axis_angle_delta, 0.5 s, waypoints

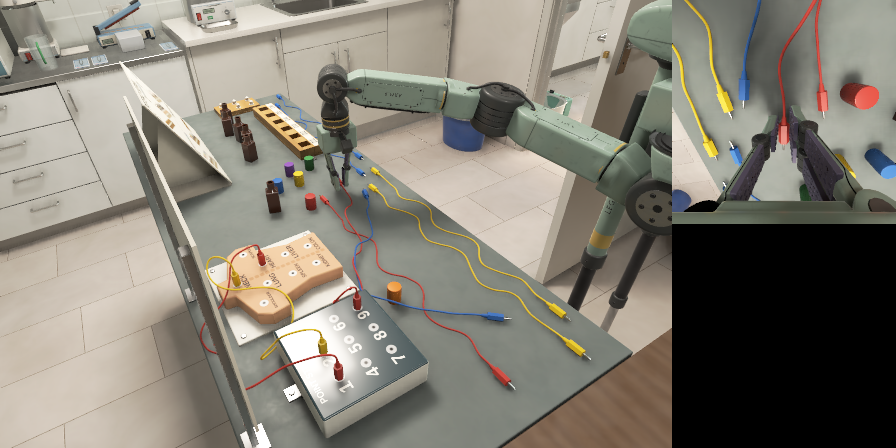R 599 -548 38, 0 1 -100, 98 -20 0, 13. Base. Camera 1032 283 611, -35 -71 -60, -87 49 -7

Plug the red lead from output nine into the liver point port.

position: 1.7 9.6 11.4; rotation: 0.50 -0.23 -0.84 26.0; gripper: 1.0
base: 0.0 0.0 0.0
